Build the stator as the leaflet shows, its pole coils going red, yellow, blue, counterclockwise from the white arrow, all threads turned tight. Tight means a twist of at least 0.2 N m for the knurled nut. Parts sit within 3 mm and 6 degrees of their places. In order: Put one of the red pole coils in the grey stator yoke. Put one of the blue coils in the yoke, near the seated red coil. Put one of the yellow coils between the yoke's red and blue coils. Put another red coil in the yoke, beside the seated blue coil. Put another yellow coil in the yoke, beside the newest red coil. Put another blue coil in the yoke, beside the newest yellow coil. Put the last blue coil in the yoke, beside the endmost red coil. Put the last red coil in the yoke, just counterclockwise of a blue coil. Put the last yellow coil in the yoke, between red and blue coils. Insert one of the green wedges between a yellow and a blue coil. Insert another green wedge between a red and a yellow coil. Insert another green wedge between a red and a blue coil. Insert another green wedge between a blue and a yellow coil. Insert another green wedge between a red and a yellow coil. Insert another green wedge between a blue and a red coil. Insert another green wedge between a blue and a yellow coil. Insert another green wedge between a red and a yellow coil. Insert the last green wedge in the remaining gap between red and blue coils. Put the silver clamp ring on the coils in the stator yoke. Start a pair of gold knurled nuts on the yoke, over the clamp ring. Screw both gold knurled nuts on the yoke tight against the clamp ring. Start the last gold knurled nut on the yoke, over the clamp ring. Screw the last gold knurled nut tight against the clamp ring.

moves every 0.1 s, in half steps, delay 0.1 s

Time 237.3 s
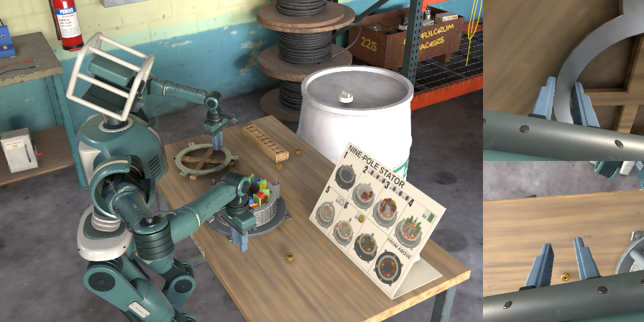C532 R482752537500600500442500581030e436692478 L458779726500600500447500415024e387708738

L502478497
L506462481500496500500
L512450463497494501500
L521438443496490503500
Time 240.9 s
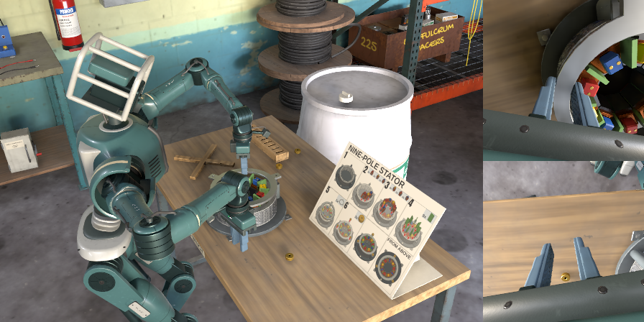C532 R482752537500600500442500581030e436692478 L488758646500600497497497400024e448686708

hold
L501498498
hold
L501500498500500500500
L501504498
L501506498
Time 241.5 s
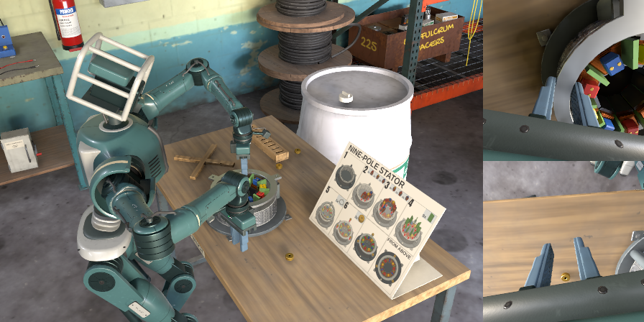C532 R482752537500600500442500581030e436692478 L488759645500600498497498400024e449686708

L500508500
L500508500
L498508499
L498508499
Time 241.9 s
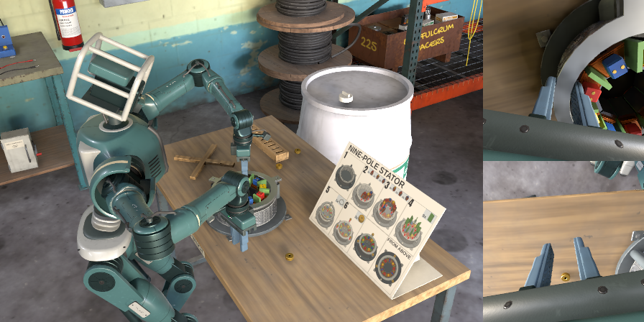C532 R482752537500600500442500581030e436692478 L488761645500600498497498400024e449687707

L500510500
L500510500
L499508497
L499506497
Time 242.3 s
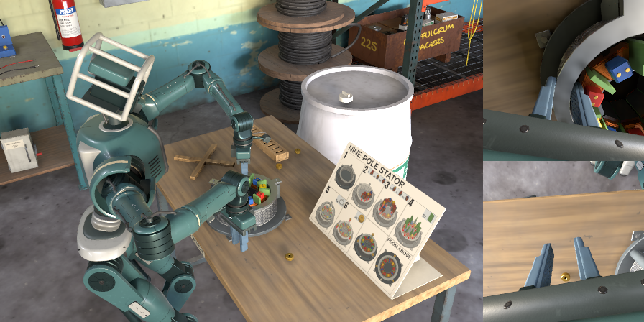C532 R482752537500600500442500581030e436692478 L488763646500600498497498400024e450688707

L499504497
hold
L500498500497500501500
hold
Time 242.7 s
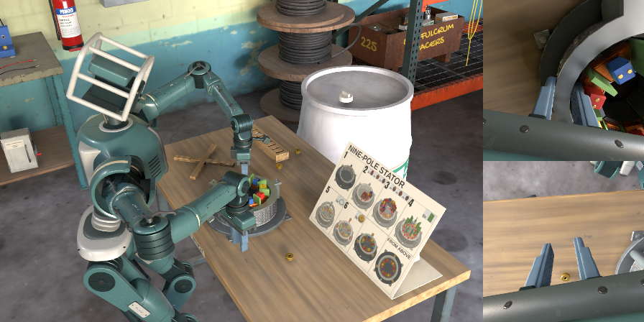C532 R482752537500600500442500581030e436692478 L488764645500600498497498400024e450689707

hold
R517506507500490500514 L499500497500500500510
R537514516500476500500 L499500497500500500504
R567526528500450500500
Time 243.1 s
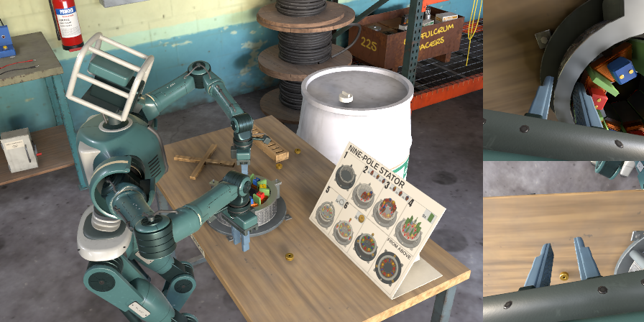C532 R484753538500600500438500578035e437691478 L488764646500600499497499400032e450689707

R590536539500426500500 L500498496
R604544547500408500500 L501484498
R606548548500400500500 L500460500500500500500
R599550544501406498500e576514573 L503424502500498500500e485462503
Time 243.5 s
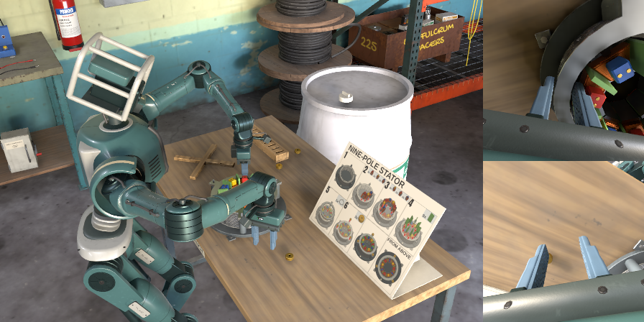C532 R500759545499600499410499543044e453689489 L488764646500600498497498400027e450689707

R587550537501420498500 L511408513500490500517e479454504
R561544527499444497500 L540442548500470500500
R535536515499466497500 L569496582502450501500
R517520507 L581536601502436501500
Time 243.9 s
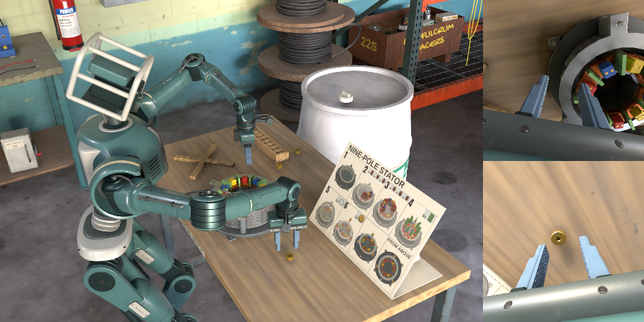C532 R518770554499600499401499485044e466693503 L493749652501600498511498401045e446682709

L581550601502428501500
L579558597500426500500
R499500497500500500500 L578564594501426498500e517534494
R501500498 L570566583503436499500e522534485
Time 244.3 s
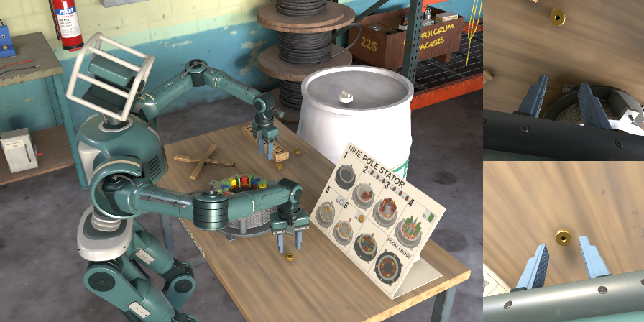C532 R519772554500600499402500482044e468695505 L507757670500600499552499415045e447689711

L558564569503448499500e524536481
L538554547501466498500e519532486
L522542526501480498500
L509522509501490498500
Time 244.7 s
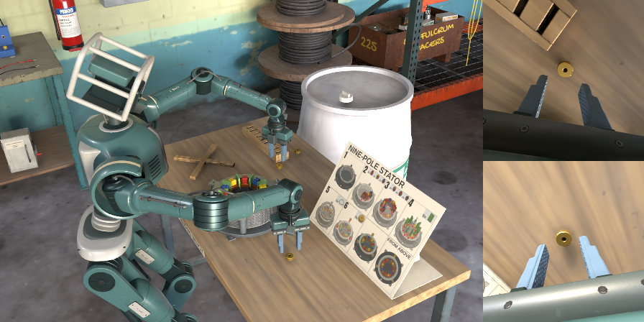C532 R520772554500600499402500482044e468695505 L519771685500600499581500441045e451696708

L502510501
hold
L500500500
R500502500
R500508500 L500508500
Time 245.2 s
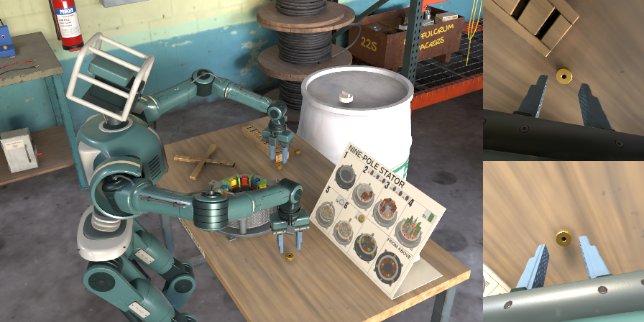C532 R520772554500600499402500482044e468695505 L520773686500600500583500444045e452697708

R500518500 L502516501
R499532502 L502530501
R497540501 L502538501
R497536501 L500536500
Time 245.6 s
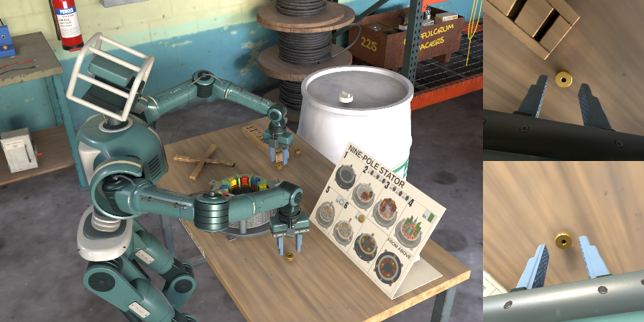C532 R520775554500600499402500482044e468697505 L520776686501600500583500444045e452699707

R500524500 L502524501
R500512500
hold
L500500500
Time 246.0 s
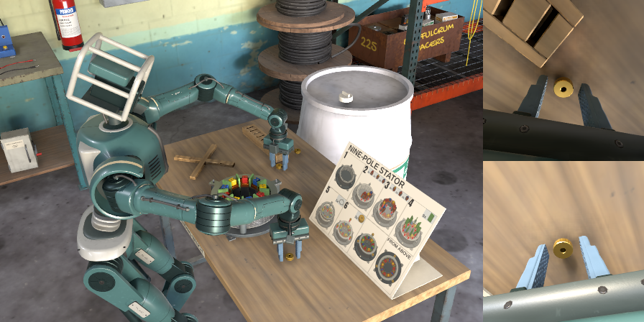C532 R519781554500600499402500482044e469699506 L520782686500600500583500444045e453702707

R500500500502500501460 L500500500500500500460
R500500500502500501460 L500500500500500500460
R500500500500500500460 L500500500500500500460
R500500500500500500466 L500500500500500500466
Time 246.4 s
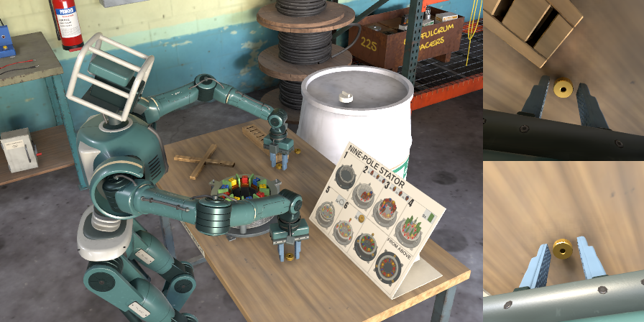C532 R519781554500600500402500482034e469699505 L520782686500600500583500444035e453702707

hold
hold
hold
hold
R497484505500490500500 L495484497
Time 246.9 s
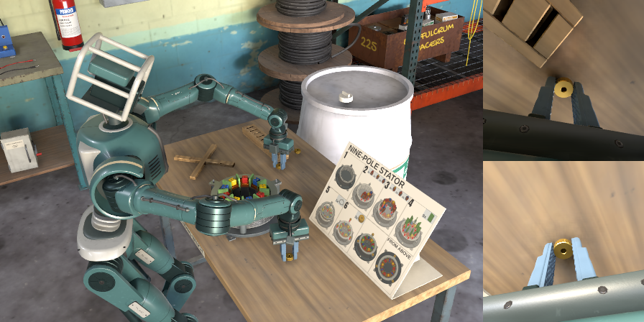C532 R519781554500600500402500482024e469699505 L520782686500600500583500444024e453702707

R490466510500476500500 L487466490500498500500
R476448523500450500500 L463446472500496500500
R462440536500426500500 L436438450499494502500e469446526
R452440544500410500500 L417436435499492502500
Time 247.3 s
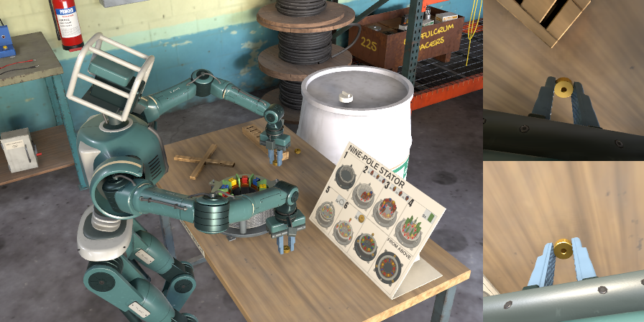C532 R516773557500600500409500458024e468697504 L515774682501600500584499445024e450698709

R450444545500402500500e494472499 L407440429501490503500
R450452545500400500500e497472505 L401448426501488503500
R450454545499400502500 L399452423499488502500
R450456545499400502500 L397456422499488502500
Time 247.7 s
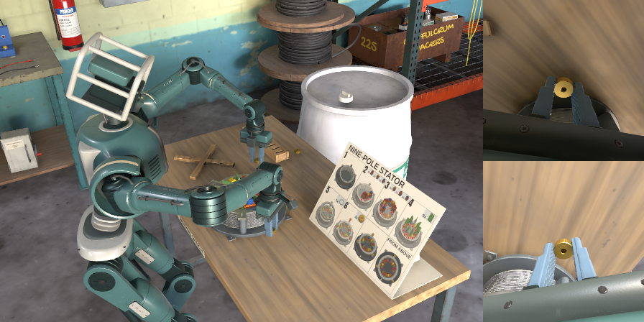C532 R506763565500600500450500413024e467691504 L499763669501600501587500451024e443687714

R450456545500400500500 L397458422499490502500e487462495
R448458549500400500500 L397462422498490503500e493460487
R447460550500402500500 L397464422499490502500
R447466550499412502500 L403472427501490503500
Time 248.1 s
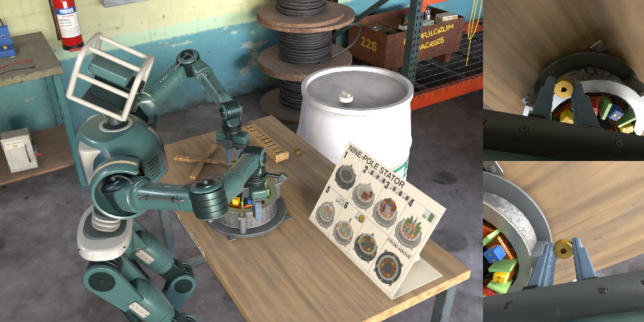C532 R494753576500600499529499404024e467688506 L476753651501600500591499458024e440679714

R450474545499426502500 L414482436501492503500
R460490535500446500500 L436494450
R472502526500464500500 L459502468499496502500
R486506513500482500500e504496509 L481504485
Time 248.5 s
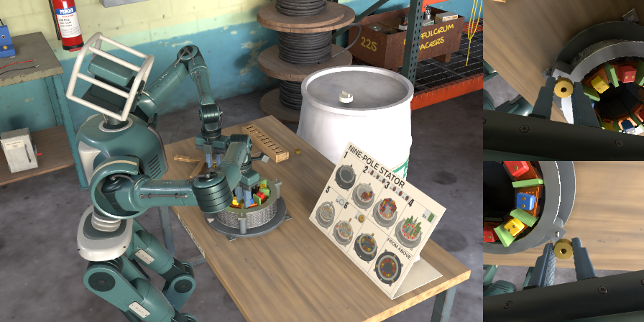C532 R485750584500600499570499429024e469686511 L461750639501600501593500462024e443674708

L494502494
R500500500
hold
hold
L500504500
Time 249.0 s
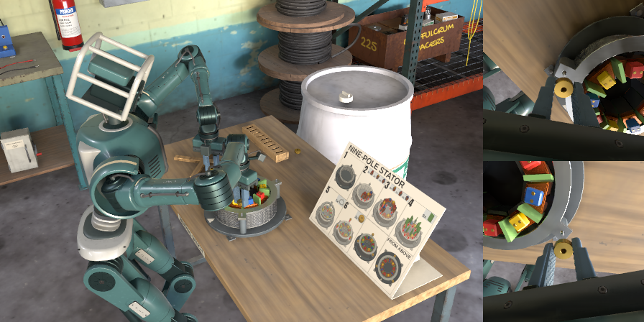C532 R484750585500600499574499432024e470685512 L459751637500600501593500463024e444673706

L500508500
L501512498
L501512498
L501510498
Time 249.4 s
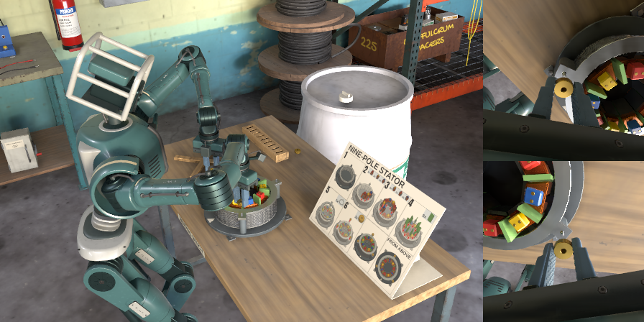C532 R484750585500600499574499432024e470685512 L459752637500600501593500463024e444674706

L500510500
L500510500
L500510500
L501510498
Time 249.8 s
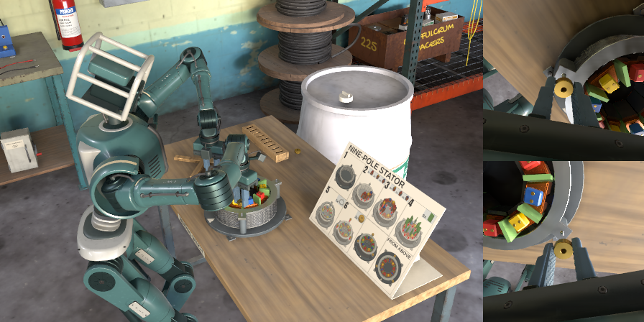C532 R484750585500600499573499432024e470685512 L460754637500600501593500463024e445675706

L501510498
L500510500
L500512500e503498495
L500512500
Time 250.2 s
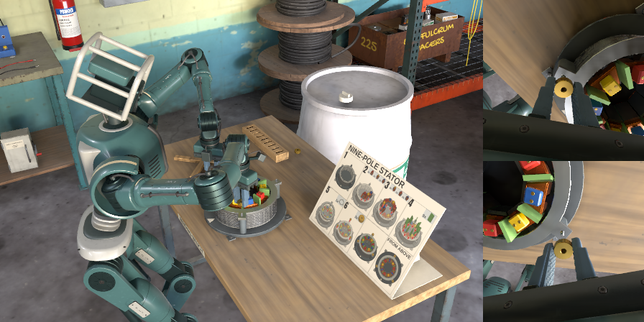C532 R484750585500600499573499432024e470685512 L460757637500600501593500463024e446676705

L502510501
L500512500
L500512500
L500512500
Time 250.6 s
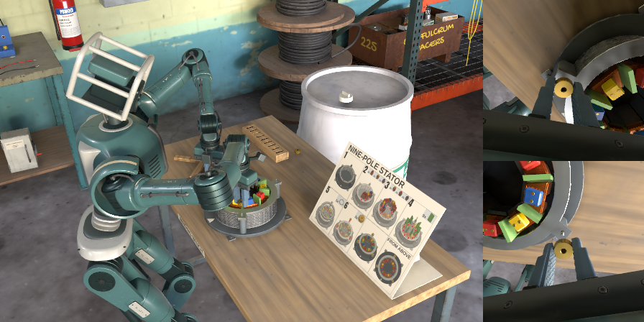C532 R484750585500600499573499432024e470685512 L460759637500600501593500463024e447676705

L500510500
hold
L500500500
hold
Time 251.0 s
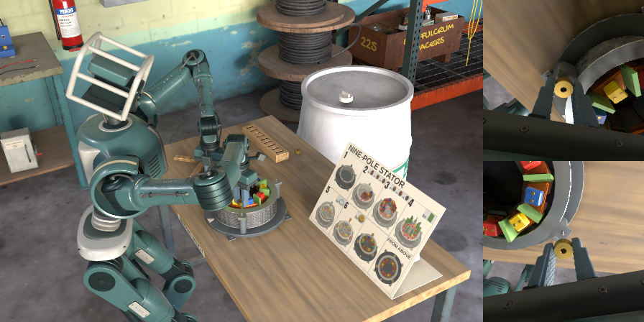C532 R483750585500600499574499432024e470685512 L460760637500600501593500463024e447677704

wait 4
R500502500 L501500498
R500506500
R500510500
R499512502
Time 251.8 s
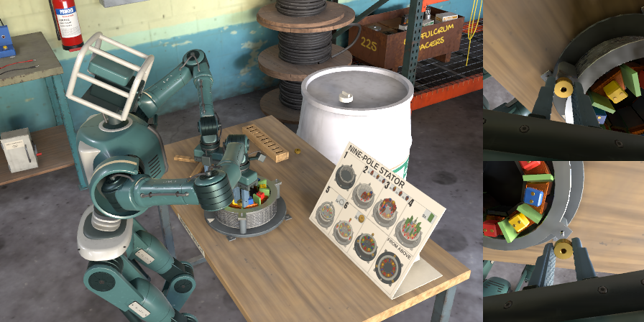C532 R484750585500600499573499432024e470685512 L460760637500600501593500463024e447677704

R499512502
R500512500
R500512500
R500512500
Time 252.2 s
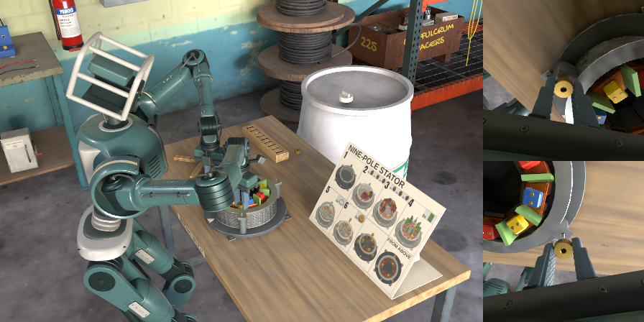C532 R483753585500600499573499432024e471687513 L460760637500600501593500463024e447677704

R499512502
R499512502
R500512500
R500510500
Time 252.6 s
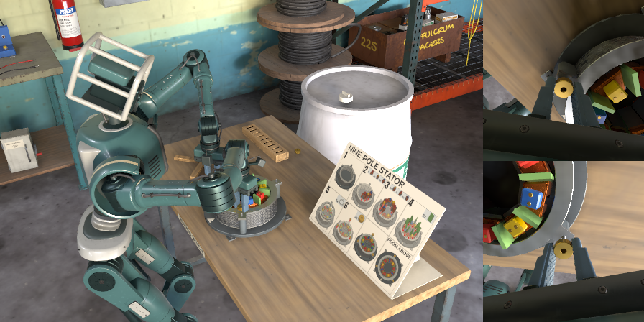C532 R483756586500600499574499432024e471688513 L460760637500600501593500463024e447677704

R500510500
R500512500
R501512498
R500512500
